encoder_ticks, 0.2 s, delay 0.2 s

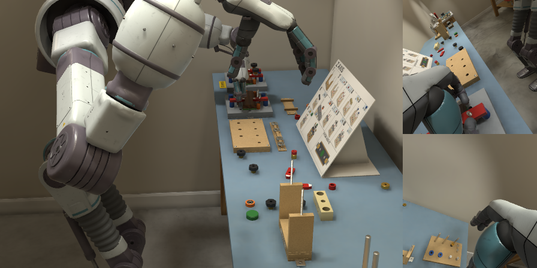R joints 32 70 34 117 69 -112 24, 470 -601 1352, 1 1 -100, 96 -26 1, 119, tips 21 -14 152, 30 130 154, 6 130 155. L joints 21 72 -20 94 109 -73 -87, 494 509 861, -1 0 -100, -5 100 0, 17, tips 24 -32 133, 26 -85 135, 9 -54 92. Torso joints 530. Base. Camera 331 -1613 1696, 0 91 -42, 100 -2 -3
2416,2842,2439,3374,2834,771,2325,119,21,-14,152,30,130,154,6,130,155,2283,2870,1824,3115,3287,1215,1057,17,24,-32,133,26,-85,135,9,-54,92,530,0,0,2048

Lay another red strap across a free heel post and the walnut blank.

2419,2844,2440,3374,2836,771,2325,119,21,-14,152,30,130,154,6,130,155,2301,2873,1808,3194,3255,1286,1205,17,25,-32,133,26,-84,135,9,-54,92,529,0,0,2048
